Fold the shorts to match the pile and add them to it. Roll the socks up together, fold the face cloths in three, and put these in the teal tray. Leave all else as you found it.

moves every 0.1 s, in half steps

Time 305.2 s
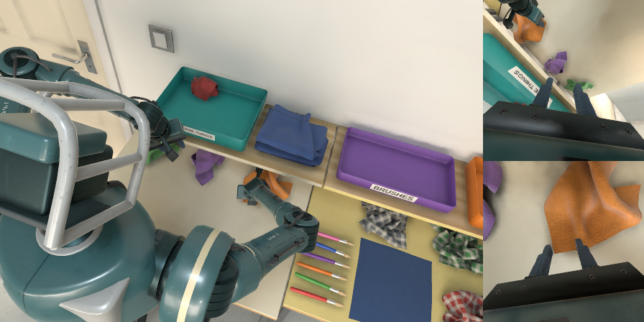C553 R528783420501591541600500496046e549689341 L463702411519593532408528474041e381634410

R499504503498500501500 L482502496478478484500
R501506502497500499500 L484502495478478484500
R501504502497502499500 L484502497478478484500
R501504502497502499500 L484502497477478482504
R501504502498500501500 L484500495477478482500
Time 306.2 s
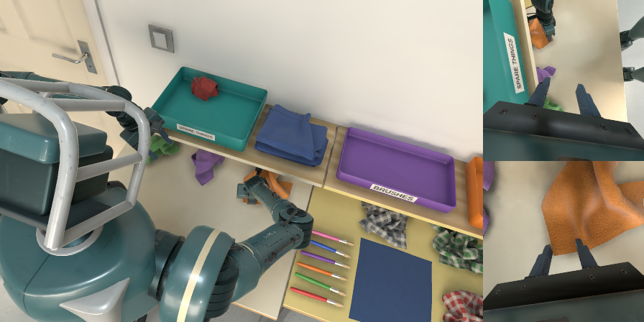C553 R528786421502593537600500496046e546690344 L454702409541591505439531427051e357644405

R501506502498500501500 L484500497480478483500
R501506502 L484500497477478482503
R501506502 L485500499477478482500
R501506502 L483498499478478484500
R501506502 L484500497477482482500
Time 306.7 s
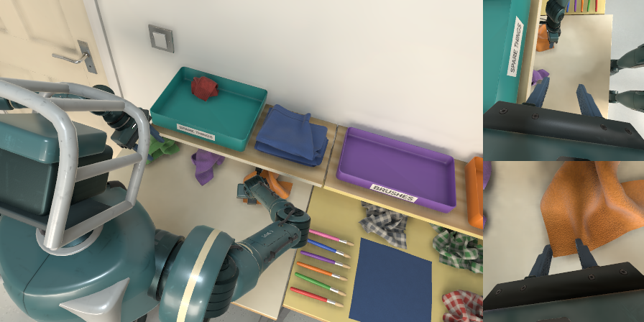C553 R528787422501593536600500496046e544691345 L450702408554584497460522411054e346649400

R501506502 L484502495477486480505
R501506502 L482504491478494478500
R500506500 L484506489477500474504
R500506500 L484506489478502471500
R500506500 L482506491478502471500
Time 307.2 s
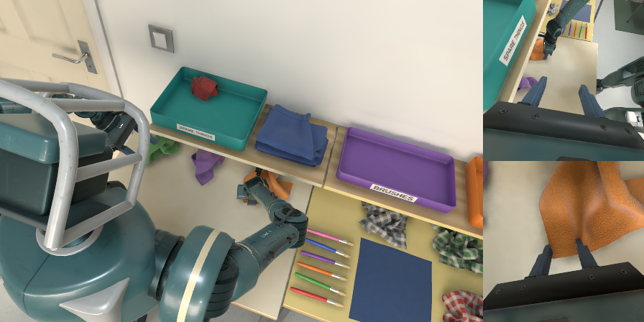C553 R528789422502593536600500496046e543692345 L446703406571569483468509406063e336656392

R500506500 L482506491479502475500
R498506501 L485506492482502477503
L489504493486502482500
R500506500 L492502494489502487500
L495502497493502492500
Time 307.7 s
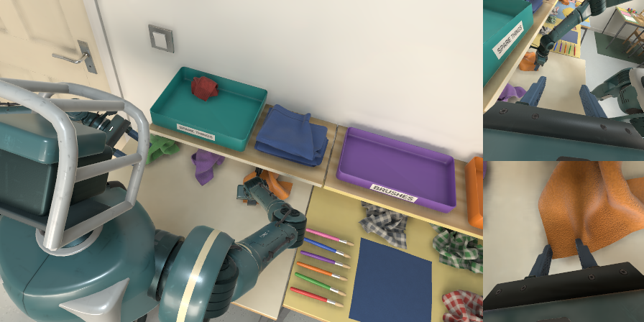C553 R528790422502593536600500496046e542693345 L442704403581551473468501405066e331661386

hold
L501500502500500500500
hold
R499506498498500501494
hold
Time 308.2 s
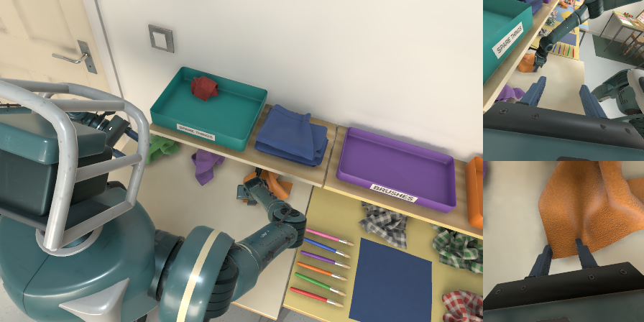C553 R528790422501593536600500496046e542693345 L441704403582550472468500405066e331662386

R497506499500502500490
R497506499
R495506497498500501493
R495506497
R497506497500500500494
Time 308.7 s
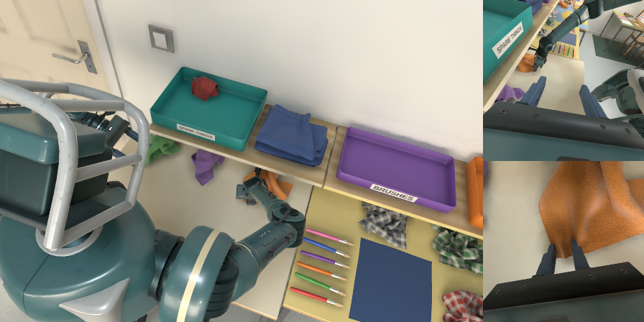C553 R528790422502593536600500495029e542693346 L441704403582550472468500405066e331662386

R495506497
R495506497500500500494
R495506497498500501500
R495506497498500501494
hold
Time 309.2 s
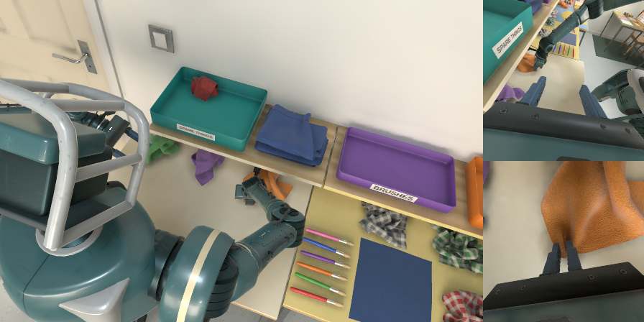C553 R526790423502593536600500495012e542693346 L441704403582550472468500405066e331662386

R497506497498500501496
R495506497
R495506497
R495506497500500500500
R495506497
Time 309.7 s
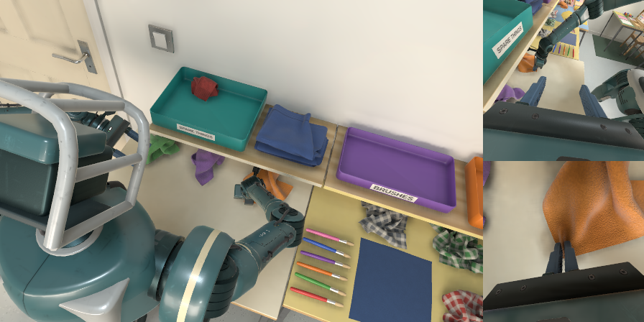C553 R526790423502593536600500495007e541693346 L442704403582550472468500405066e331662386

hold
R497506497
R495504497
hold
hold
hold
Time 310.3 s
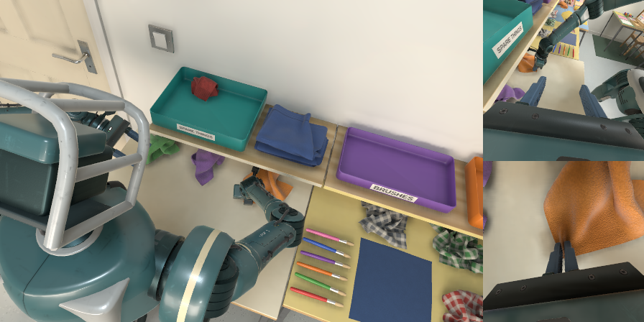C553 R525790423502593536600500495006e541693346 L442704403582550472468500405066e331662386

R498496486503498501500
R493486473504494501500
R489474461506492500495
R482460459506488500500e548474467
R479452454504482501500e548466467
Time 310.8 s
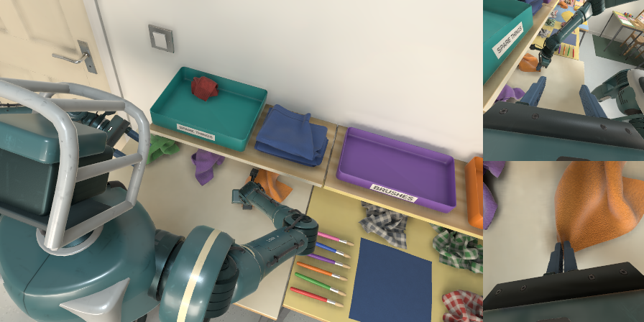C553 R523784415500592540600500501004e550690339 L442704403582550472468500405066e331662386

R473446450502476499500
R470446449500474500500
R467444452498474501500
R466442454498474501500
R467438458500474500500
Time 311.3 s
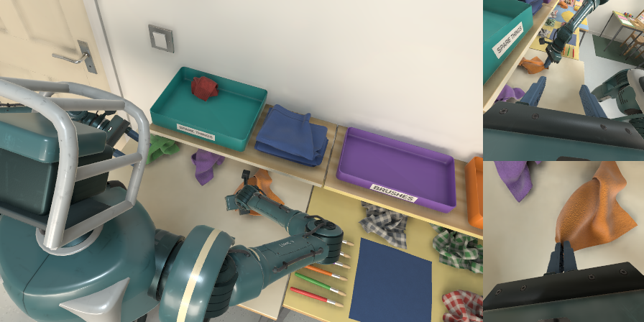C553 R515769403490591540597500523004e560681331 L442704403582550472468500405066e331662386

R467436463499474498500
R467432471499474496500
R468430481499474492500e512460504
R468428487501476491500e508456512
R470426491501476491500e504460513
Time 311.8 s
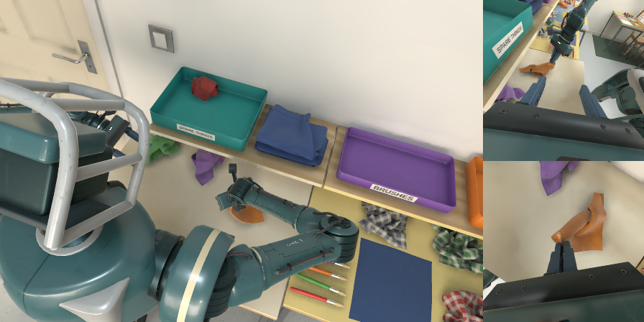C553 R506751396486592537589495545004e565671329 L442704403582550472468500405066e331662386

R470426493499476492500e501464515 L500500500
R468426494499474492500e501462515
R467426494501474491500e499458517
R468426494501476491500e496462518
R468426494499476490500e494460521
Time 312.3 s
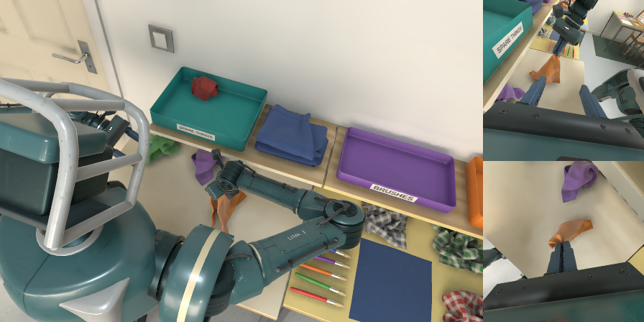C553 R498731394485593535576488564004e565660333 L442704403582550472468500405066e331662386

R471424495499474492500
R474422498501476491500
R479422499503478491500
R482420502506480492500
R487420504508482491500
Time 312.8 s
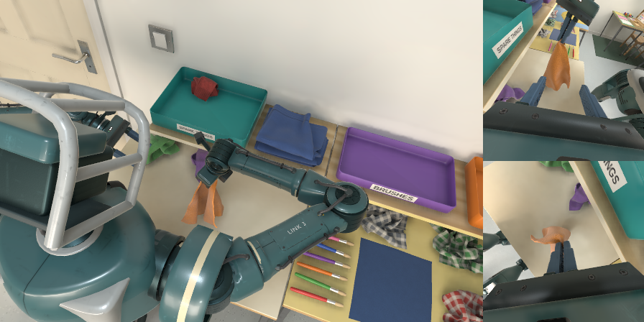C553 R492710393486593533560481578004e563649337 L442704403582550472468500405066e331662386

R489420506510484492500e494452502
R492420507510486492500
R494418506510486492500
R494418508510484491500
R492418509510484491500
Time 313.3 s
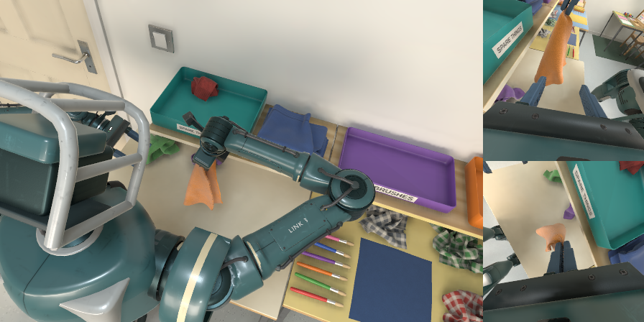C553 R490688395488591540547470583004e562638337 L442704403582550472468500405066e331662386

R492418507510486492500
R494420506510486492500
R496426506508486493500e489464497
R494434506508486493500e491466497
R496446506506490494500e491474499
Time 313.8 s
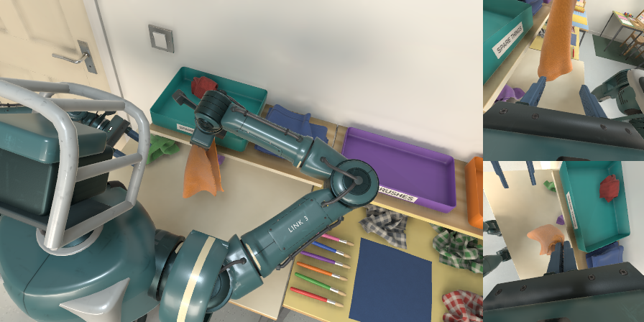C553 R488668397488588545533460586004e559629337 L442704403582550472468500405066e331662386

R497460503505492496500e493482498
R499478503
hold
R500500500
hold
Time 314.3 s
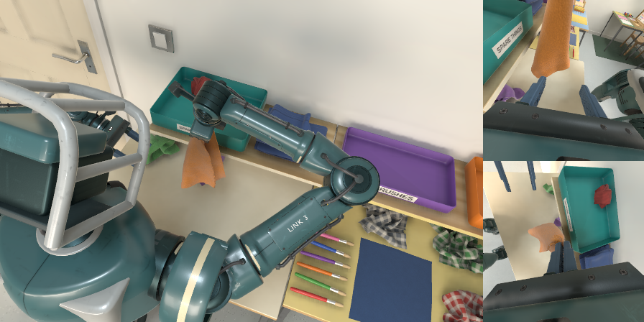C553 R488663398488588547530458586004e559626336 L442704403582550472468500405066e331662386

R500500500
hold
R500498500
R499498498
hold
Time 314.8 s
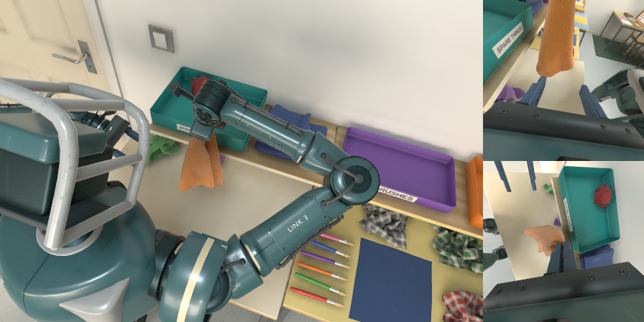C553 R488663398488588547530458586004e559626336 L442704403582550472468500405066e331662386

hold
hold
hold
hold
hold
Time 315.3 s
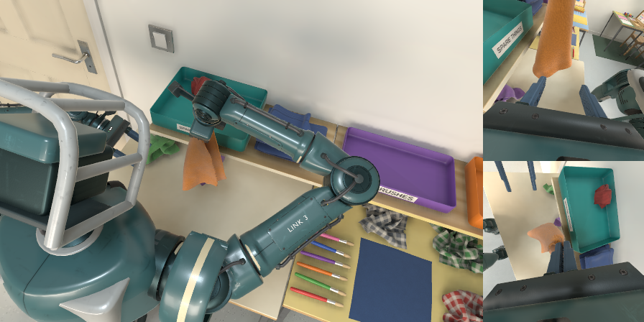C553 R488662397488588547530458586004e559626336 L442704403582550472468500405066e331662386

hold
hold
hold
hold
hold
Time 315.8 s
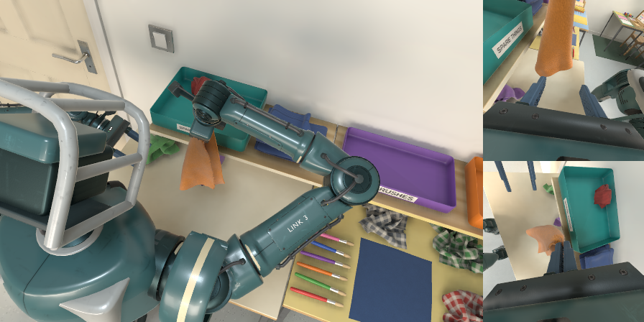C553 R488662397488588547530458586004e559626336 L442704403582550472468500405066e331662386

hold
hold
hold
hold
hold
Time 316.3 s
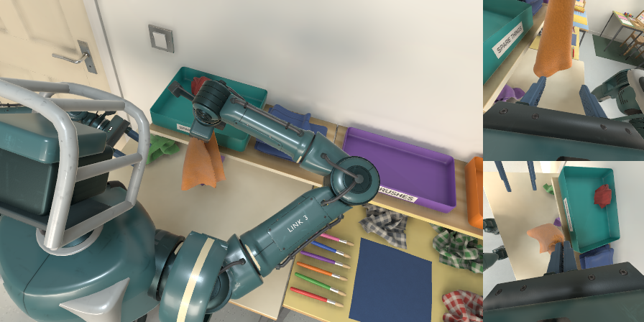C553 R488663397488588547530458586004e559626336 L442704403582550472468500405066e331662386

hold
hold
hold
hold
hold
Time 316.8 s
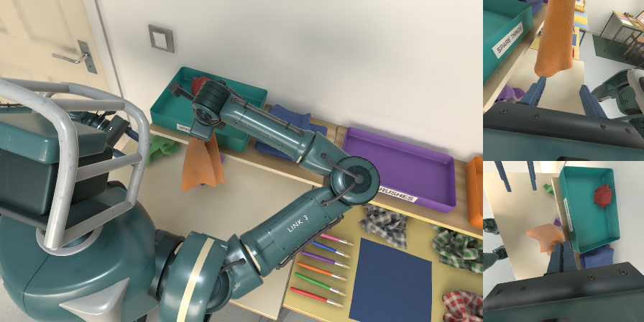C553 R488663397488588547530458586004e559626336 L442704403582550472468500405066e331662386

hold
hold
hold
hold
hold
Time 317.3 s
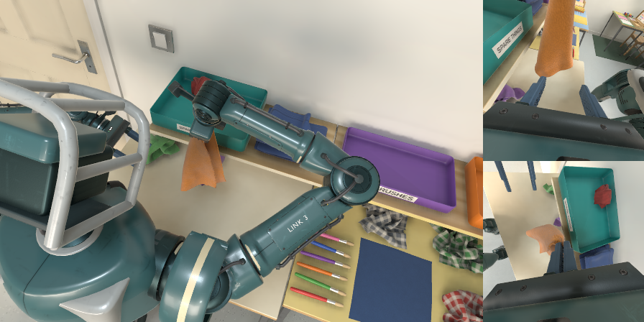C553 R488663397488588547530458586004e559626336 L442704403582550472468500405066e331662386

hold
hold
hold
hold
hold
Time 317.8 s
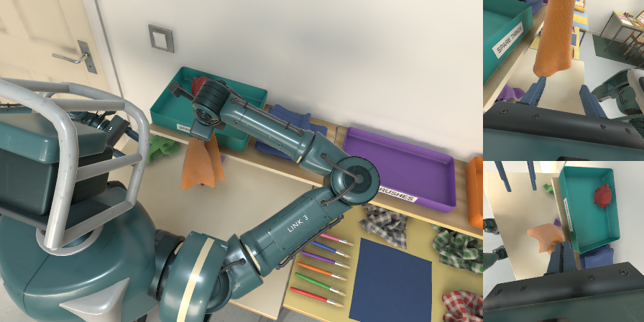C553 R488663397488588547530458586004e559626336 L442704403582550472468500405066e331662386

R500498500501504502500 L501500497499498498500
R500498500501510504500 L503502497
R502498499502518506500 L503502495501496496500
R503498501503522508500 L504502492501494496500
R503496501501524510500 L504502492500492494500
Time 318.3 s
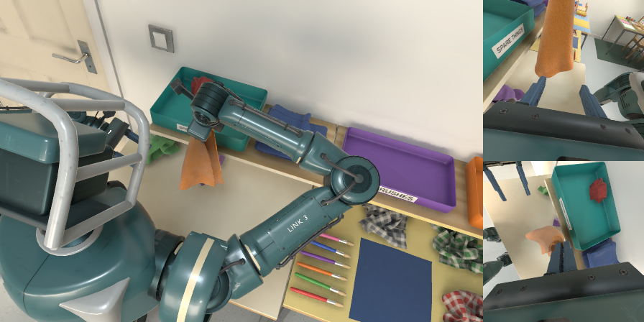C553 R488662398491586549543459580004e559626336 L442705402585547475471501404066e330662385

R503496501502528512500 L506502492500492494500
R503496501502530514500 L506502492500490494500
R502496499502530514500 L504502492500490494500
R502496499502530512500 L504502492500492494500
R502496499500530513500 L506502492500492494500
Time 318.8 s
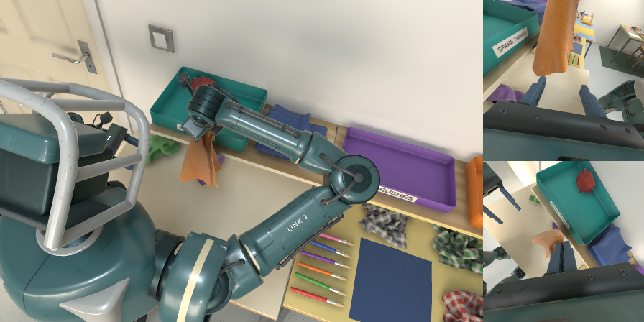C553 R489661398495585553568464564004e558625336 L444705400589542482479502402066e328663382

R503496501500530513500 L506502494499492492500
R503496501502530514500e497488497 L506502492499492492500
R503496501502528514500 L504502492500490494500
R504496499502528512500 L504502492502490493500
R504498499500530513500 L506502492500492494500
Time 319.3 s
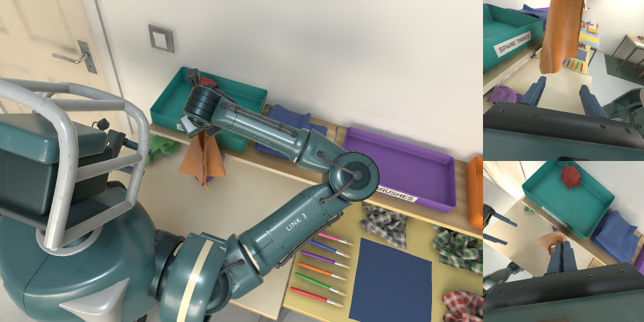C553 R489660398500584555586472543004e557622336 L445706398593536490488504401066e326664380

R502498499500530513500 L506502492500492494500
R503496501502530512500 L506502492500492494500
R504496499502530512500 L506502494499492492500
R504496499502530512500 L506502492501492491500
R502496499501530510500 L506502492502492493500
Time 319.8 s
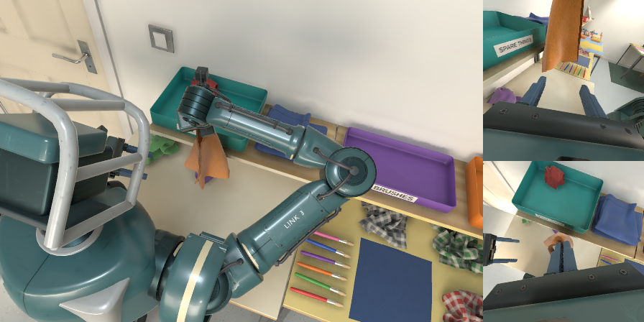C553 R490659397506583555597482517004e556621337 L447706396596529497495505400066e325667378

R503498501501530508500 L504502492500492494500
R503498501500530506500 L504502492499492492500
R503498501500532506500 L506502492499490492500
R504498499500532506500e480480509 L506502492500490494500
R504498499499532504500 L506502492500492494500e498530480
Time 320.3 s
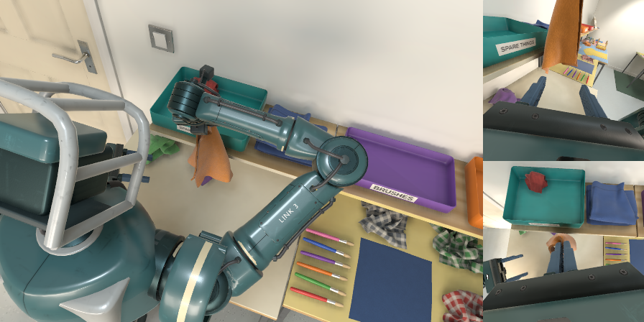C553 R491659398516584552599488489004e551617340 L448706394597523505504504400066e325672375

R504498499501532504500 L504502492500492494500
R502500499499532504500 L504504492500492494500
R502498499500530506500 L504502492500492494500
R502496499500530506500 L506502492499492492500
R502498499499532504500 L504502492499492492500
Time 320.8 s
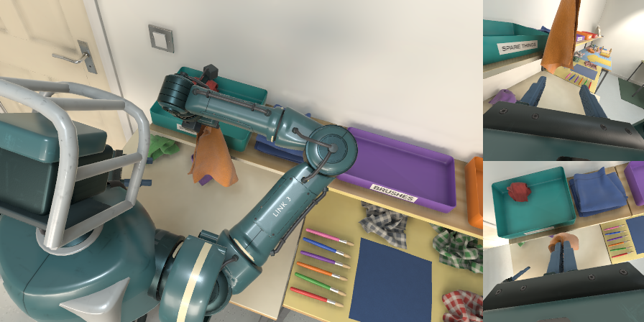C553 R492658397527585546592492461004e547614343 L449707392598517512512503401066e324680369

R502498499499532504500 L503502491500492494500
R502498499502532506500 L504502492500490494500
R501498497502532506500 L506502492502490493500
R501500497499532504500 L504502492502492493500
R501498497499532504500e481486506 L504502492499492492500
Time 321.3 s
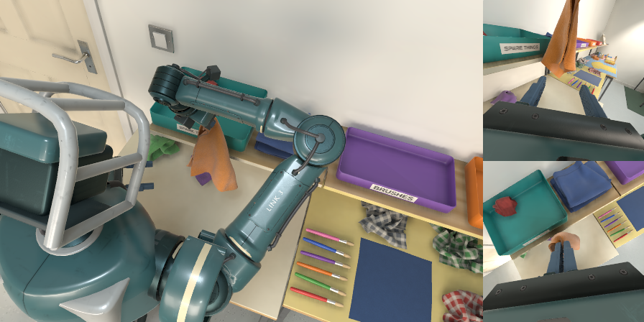C553 R492658397536586537577495436004e541612347 L450707390597511520520503402066e325689360

R501498497499532504500e479478499 L504502492499492492500
R501498497500530506500e477472493 L505502490500492494500
R499498498500532506500 L505500490500492494500
R499498498500532506500 L504502492500490494500
R502498499499532504500e481482500 L503502495500490494500
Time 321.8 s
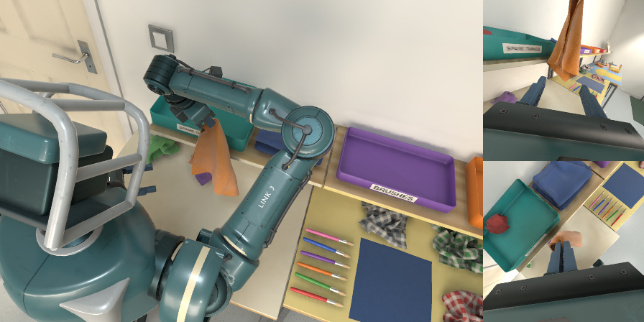C553 R492657397540588525555499417004e536607347 L451708387596505528528501404066e327697351

R502498499499528504500e479472492 L504502492500492494500
R499498498501526504500 L504502492500494494500
R499500498501520504500 L503502495500494494500
R502500499501516502500 L501502497
L499502498499498498500
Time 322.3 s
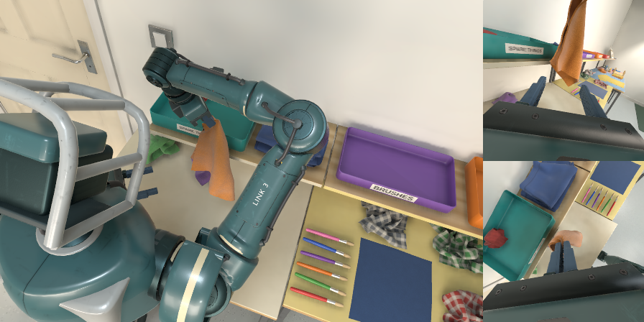C553 R493657396542589518539500408004e533604347 L452708386594500533533500406066e330703341

hold
hold
hold
hold
hold
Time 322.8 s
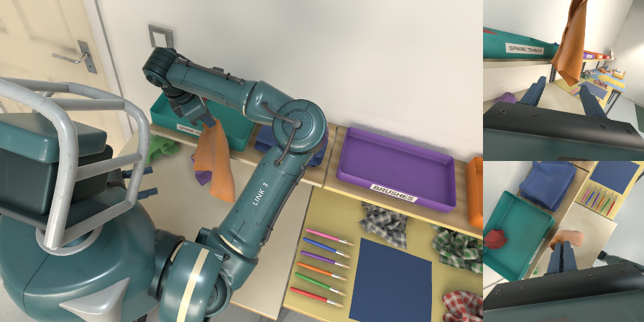C553 R493657396542589518539500408004e532604347 L452708386594500533533500406066e330703340

hold
hold
hold
hold
hold
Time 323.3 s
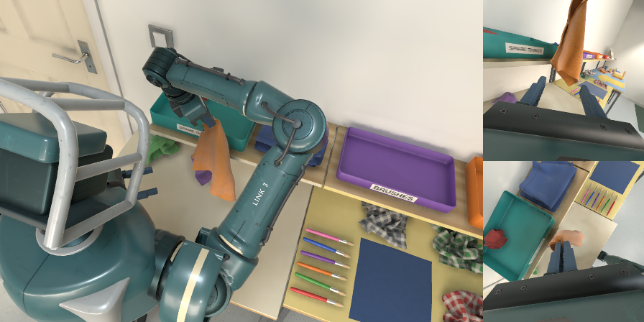C553 R493657396542589518539500408004e532604347 L452708386594500533533500406066e330703340

hold
hold
hold
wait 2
L503498501500500500497
L507498508500504500497
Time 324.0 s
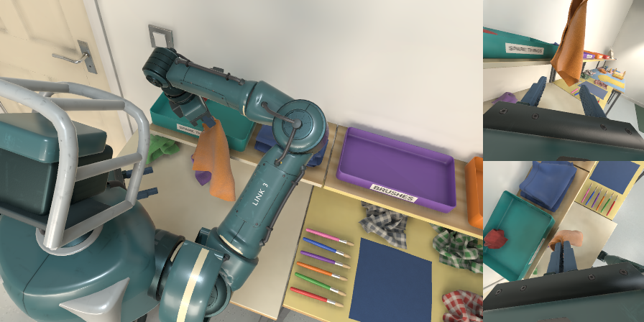C553 R493657396542589518539500408004e532604347 L452708386594500533533500406063e331703340

L514496516500510500494
L522494529500516500500
L528492539500522500495
L530490545500524500500
L530492545500524500494e526490578
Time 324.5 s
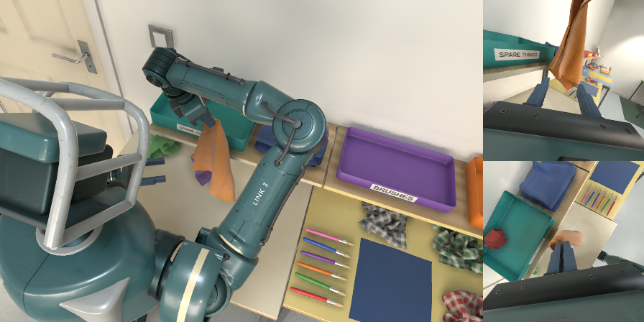C553 R493657396542589518539500408004e532604347 L459706395599500516516500401049e333701360

L531492542500524500500e531496568
L530490541500524500495
L531490542500524500500
L528492541501522502497
L523492532501518502500
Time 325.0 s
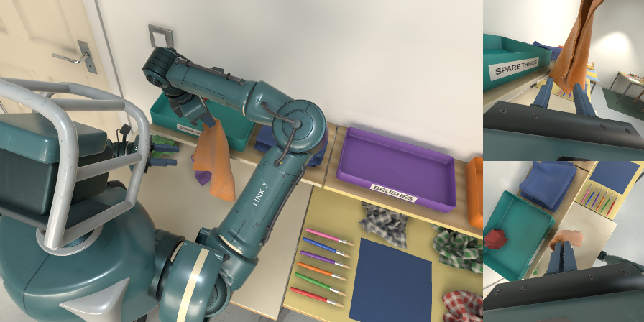C553 R493657396542589518539500408004e532604347 L467705406600500495495500400039e344700376

L516494522500512500500
L506496513500506500500
hold
hold
L500502500
hold
